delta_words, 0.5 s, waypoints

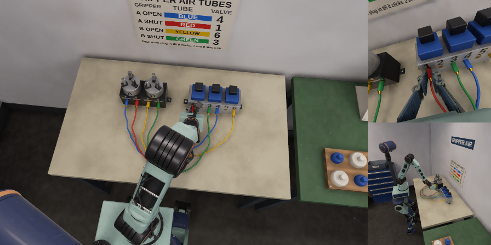R 48 1121 526, 7 72 69, 100 0 -10, 13. Base. Camera 1186, 1 92 38, 100 -1 0

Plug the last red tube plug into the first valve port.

R right 0 tipaway 0 open 15 B500500500
